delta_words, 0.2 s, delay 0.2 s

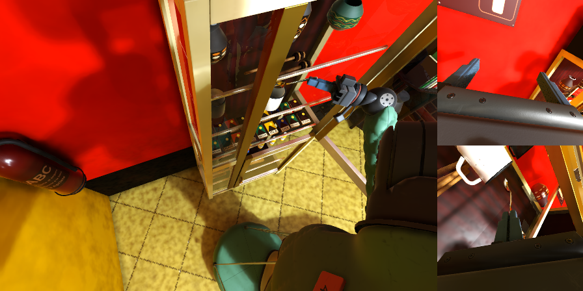R 310 505 451, -93 -1 36, -33 -38 -87, 2. L -512 156 67, -5 7 100, 100 -5 5, 110. Camera 1743, 2 91 40, 100 -2 0

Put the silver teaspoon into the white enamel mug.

R left 15 down 5 near 4 tipaway 14 ccw 6 tipright 8 close 2 L right 0 tipaway 0
